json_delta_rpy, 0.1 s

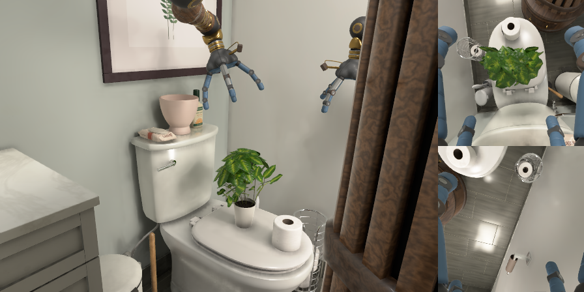R 658 -357 945, 1 2 -100, 15 -99 -2, 195, tips 0 -110 179, 145 0 158, 0 109 179, -145 0 158. L 778 65 976, -34 -27 -90, -92 31 25, 195, tips 0 110 179, 110 0 179, 0 -110 179, -110 0 179. Camera -375 420 1167, 92 -24 -31, -25 -97 2

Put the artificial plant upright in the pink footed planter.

{"right": {"position": {"x": 0.4, "y": 0.7, "z": -10.3}}, "left": {"position": {"x": -0.2, "y": 0.0, "z": -10.2}}}
